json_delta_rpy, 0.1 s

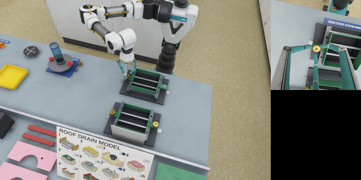R 459 -228 938, 0 0 -100, 34 94 0, 38, tips 0 -25 199, 22 13 199, -22 12 199. Base. Camera 1179 -15 1861, -55 -11 -83, -27 96 5

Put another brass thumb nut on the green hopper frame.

{"arm": {"position": {"x": -2.3, "y": -13.4, "z": 4.2}, "rotation": {"roll": 0.1, "pitch": 0.0, "yaw": 8.0}, "grip": 0.23}}
